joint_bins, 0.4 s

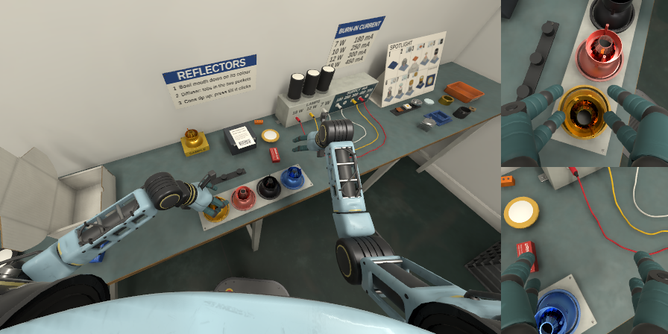R joints 24 0 -7 89 -2 -81 98, 616 -199 921, 53 -1 -85, -2 -100 0, 112, tips 19 -66 131, 19 66 131, -19 66 131, -19 -66 131. L joints 0 48 -31 129 39 -66 91, 391 140 881, 35 -36 -87, -73 -68 0, 50, tips 19 34 131, 19 -32 131, -19 -32 131, -19 32 131. Torso joints 766. Base. Camera 125 6 1455, 58 4 -82, 7 -100 0

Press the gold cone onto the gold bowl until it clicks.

128 128 128 128 128 128 128 255 128 128 128 128 128 128 128 128 128 128 128 128 129 128 128 129 128 127 128 109 128 123 128 128 135 128 128 134 128 128 121 128 128 128 128 128
